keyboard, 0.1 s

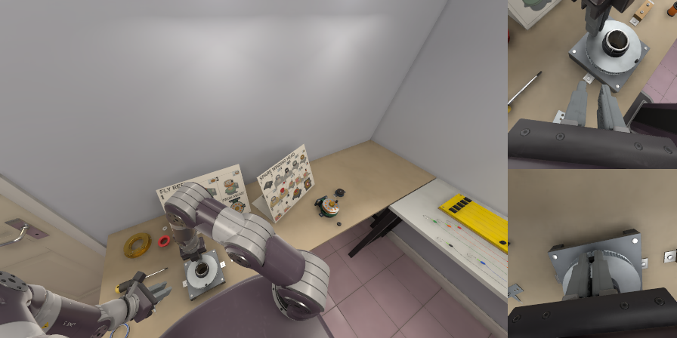R -251 817 282, -1 100 1, 91 1 41, 9. L -329 756 148, 35 80 50, 83 -1 -56, 20. Base. Camera 883, 0 69 73, 100 0 0

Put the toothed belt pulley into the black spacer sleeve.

R> z14
